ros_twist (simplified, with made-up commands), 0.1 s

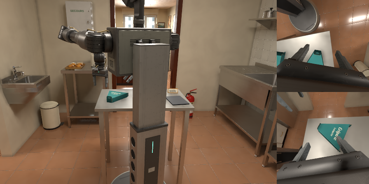R 417 -68 182, 9 66 -74, 99 -13 0, 88. L 350 173 183, 0 0 -100, 72 70 0, 88. Base. Camera -1048 528 604, 85 -41 -32, -43 -90 2

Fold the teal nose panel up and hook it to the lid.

finished: true
